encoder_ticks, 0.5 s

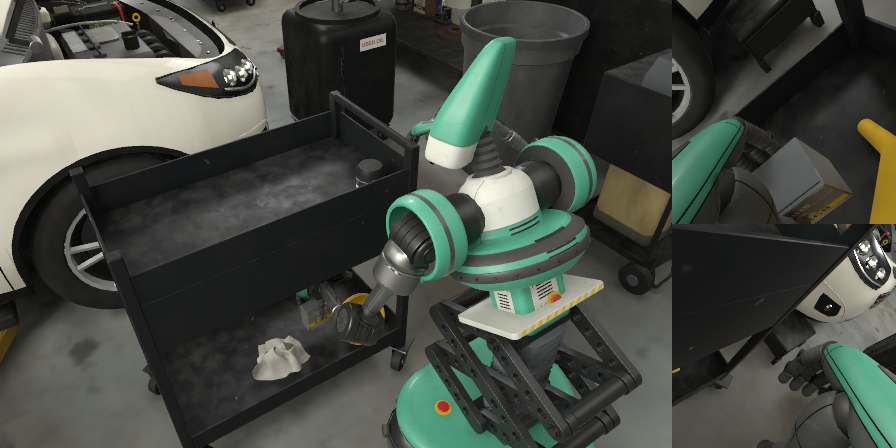R joints 83 41 -33 130 58 -101 36, 540 -108 769, 0 0 -100, 91 42 0, 60, tips 15 9 124, 21 84 126, 4 85 125, -12 85 122, -27 87 110. L joints 38 25 -25 70 20 -36 16, 597 252 272, -6 -2 -100, -100 6 6, 45, tips 15 -9 124, 22 -70 126, 4 -68 126, -13 -67 122, -28 -65 109. Torso joints 11. Camera -521 812 1630, 68 -39 -63, -52 -85 -3
2993,2517,1667,3523,2712,897,2456,60,15,9,124,21,84,126,4,85,125,-12,85,122,-27,87,110,2479,2332,1763,2847,2273,1636,2225,45,15,-9,124,22,-70,126,4,-68,126,-13,-67,122,-28,-65,109,11

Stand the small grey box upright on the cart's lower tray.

2991,2518,1668,3523,2712,898,2456,60,15,9,124,21,85,126,4,84,125,-12,85,122,-27,87,110,2574,2283,1706,2623,2374,1733,2105,30,15,-28,122,22,-59,123,5,-61,123,-12,-63,121,-28,-65,109,11
